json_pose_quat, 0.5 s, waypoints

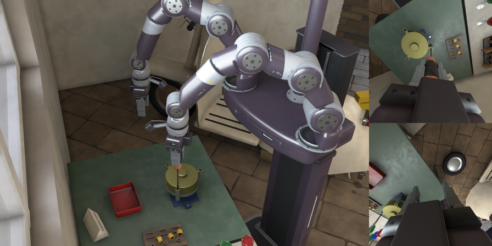R 342 -431 202, 0 0 -100, -66 -75 0, 60. L 415 -73 249, 0 0 -100, 77 64 0, 30. Base. Camera 979 790 1246, -44 -64 -63, -83 56 0
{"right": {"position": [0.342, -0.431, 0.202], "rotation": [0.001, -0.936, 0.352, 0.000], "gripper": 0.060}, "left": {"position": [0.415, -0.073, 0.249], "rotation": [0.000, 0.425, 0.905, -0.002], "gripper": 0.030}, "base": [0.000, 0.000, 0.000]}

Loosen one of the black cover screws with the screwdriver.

{"right": {"position": [0.341, -0.431, 0.202]}, "left": {"position": [0.413, -0.072, 0.251], "rotation": [0.000, 0.777, 0.630, 0.000], "gripper": 0.020}}
